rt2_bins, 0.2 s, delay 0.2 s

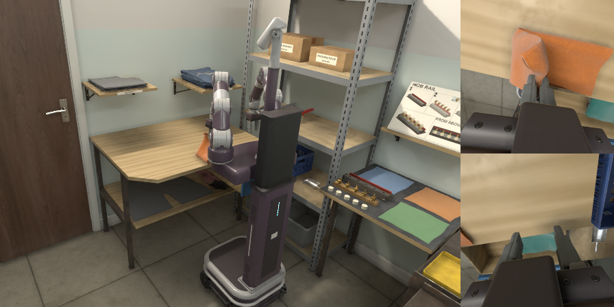R 412 -358 917, -6 0 -100, 0 -100 0, 51. L 414 -9 932, 5 13 -99, 0 -99 -13, 8. Base. Camera -1127 1117 1744, 69 -58 -43, -62 -78 6

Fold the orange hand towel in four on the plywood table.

0 128 128 128 128 128 128 116 128 110 115 133 127 128 243 128 128 128
